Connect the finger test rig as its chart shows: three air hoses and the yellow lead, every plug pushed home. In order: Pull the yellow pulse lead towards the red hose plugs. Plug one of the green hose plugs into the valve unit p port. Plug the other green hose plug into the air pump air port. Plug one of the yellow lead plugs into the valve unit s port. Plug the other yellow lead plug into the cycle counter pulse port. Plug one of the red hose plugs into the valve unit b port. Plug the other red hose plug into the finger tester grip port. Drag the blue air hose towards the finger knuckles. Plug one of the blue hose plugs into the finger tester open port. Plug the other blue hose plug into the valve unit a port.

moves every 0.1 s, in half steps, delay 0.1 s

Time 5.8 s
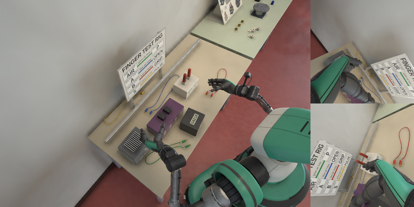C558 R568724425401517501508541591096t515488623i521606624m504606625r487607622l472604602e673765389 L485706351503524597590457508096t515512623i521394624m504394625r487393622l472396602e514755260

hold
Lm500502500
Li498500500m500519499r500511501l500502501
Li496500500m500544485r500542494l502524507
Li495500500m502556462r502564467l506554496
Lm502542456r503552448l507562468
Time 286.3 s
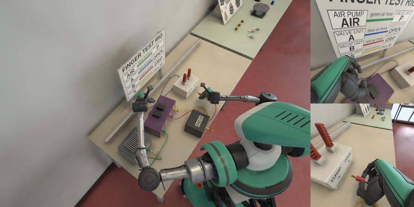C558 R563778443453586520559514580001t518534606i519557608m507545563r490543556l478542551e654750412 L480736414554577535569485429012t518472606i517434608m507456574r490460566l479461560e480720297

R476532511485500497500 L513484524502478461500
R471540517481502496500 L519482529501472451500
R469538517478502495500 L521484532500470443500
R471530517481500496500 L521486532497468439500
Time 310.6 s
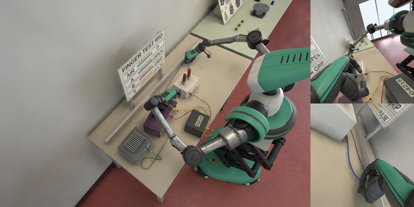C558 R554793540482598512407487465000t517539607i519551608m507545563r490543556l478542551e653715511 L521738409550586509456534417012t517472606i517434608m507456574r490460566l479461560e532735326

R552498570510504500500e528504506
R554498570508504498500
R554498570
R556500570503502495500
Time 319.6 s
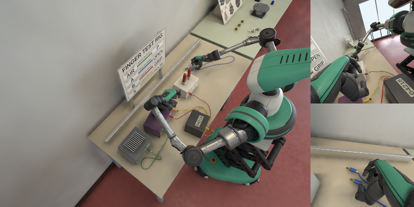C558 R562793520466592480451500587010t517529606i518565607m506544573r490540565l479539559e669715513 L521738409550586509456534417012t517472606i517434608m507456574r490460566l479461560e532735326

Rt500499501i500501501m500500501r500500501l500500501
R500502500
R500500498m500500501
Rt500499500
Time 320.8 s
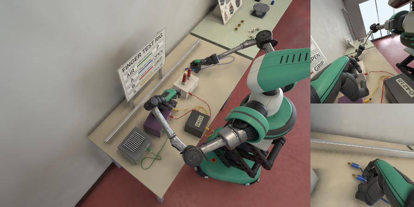C558 R562799520466592480451500587011t517529606i518565608m506543574r490540566l478539560e668718513 L521738409550586509456534417012t517472606i517434608m507456574r490460566l479461560e532735326

hold
hold
Rt500505500i500496501
hold
R502502500i500495500
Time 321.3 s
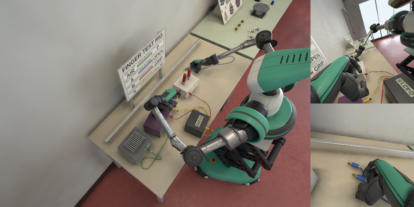C558 R562799520466592481451500587008t518530606i518564608m506543574r490540566l478539560e668718513 L521738409550586509456534417012t517472606i517434608m507456574r490460566l479461560e532735326

Ri501495500
Rt500501500i501495500
Rt500501500i501495500
Rt500499499i500498499
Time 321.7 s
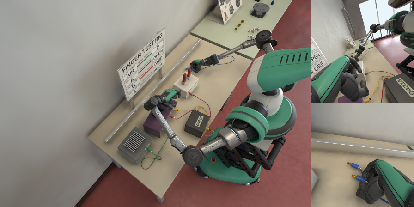C558 R562799520466592481451500587003t518533606i519560608m506543574r490540566l478539560e668718513 L521738409550586509456534417012t517472606i517434608m507456574r490460566l479461560e532735326

Rt500503498i500495497m500500498r500500498l501500498
Rt501507497i501492496m500500497r500500497
Rt501508496i501492496m500500497l501500497
Rt501508497m500500497r500500497l501500497
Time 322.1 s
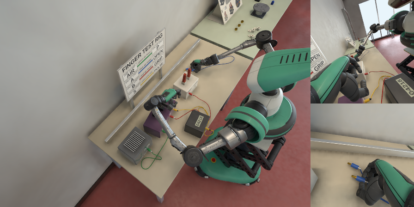C558 R562799520466592481451500587002t517534606i518558607m506543572r490540564l479539558e668718513 L521738409550586509456534417012t517472606i517434608m507456574r490460566l479461560e532735326

Rm500500497r500500497
Rm500500497l501500498
Rm500500497r500500497l500500498
hold
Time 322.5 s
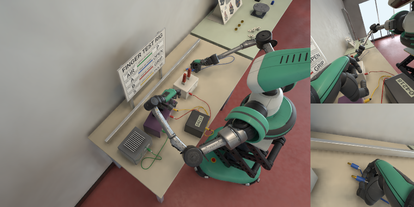C558 R562799520466592480451500587001t518534606i518558607m506544568r490540561l479539555e668718513 L521738409550586509456534417012t517472606i517434608m507456574r490460566l479461560e532735326

R500494500t501511495i502489495m500500497r500501497l500500498
R500484500t501512494i502488494m500500497l500501498
R502464498m500500497r500501498
R501442496500502500500t502513493i503488493m500501498
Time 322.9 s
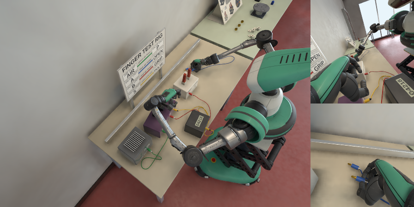C558 R562796520466592480451500587001t517534606i518557607m506544564r490541558l479540552e669716513 L521738409550586509456534417012t517472606i517434608m507456574r490460566l479461560e532735326

R511426483500514500500r499501499l500501499
R527422463501532496500m500501499
R542432442501548494500l500501499e499470496
R550452430500560492500r500501499e477470497
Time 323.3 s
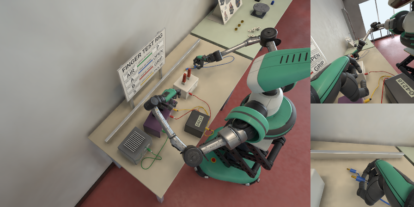C558 R566782515465593486464500593001t517535606i519557607m506545563r490542557l478541552e672713513 L521738409550586509456534417012t517472606i517434608m507456574r490460566l479461560e532735326

R551472423498564492500e450476495
R548482418498566492500
R543488407501566496500
R534492392502564500500
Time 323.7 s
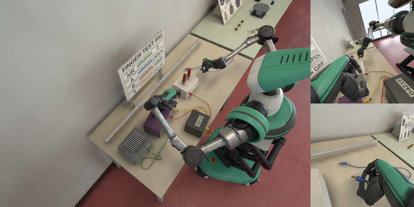C558 R576776500466594502509501600001t517535606i519557607m506545563r490542556l478541551e665707512 L521738409550586509456534417012t517472606i517434608m507456574r490460566l479461560e532735326

R519496381503558503500e369480463
R502504377506550509500e353462438
R490508377507542513500e354456415
R485512383507536515500e368464402
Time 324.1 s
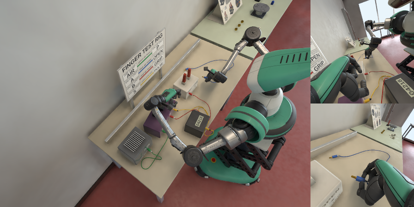C558 R578776474464591521549499587001t517535606i519557607m506545563r490542556l478541551e632701500 L521738409550586509456534417012t517472606i517434608m507456574r490460566l479461560e532735326

R484512401507528515500e396482410
R488510427506520511500e430496433
R492504455502512508500e459498454
R497504478
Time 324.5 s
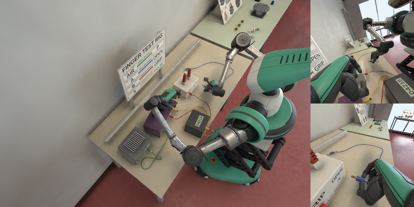C558 R576777459461586531562500578001t517535606i519557607m506545563r490542556l478541551e616699485 L521737409550586509456534417012t517472606i517434608m507456574r490460566l479461560e532734326

R501502494
R500498500500500500500
hold
hold
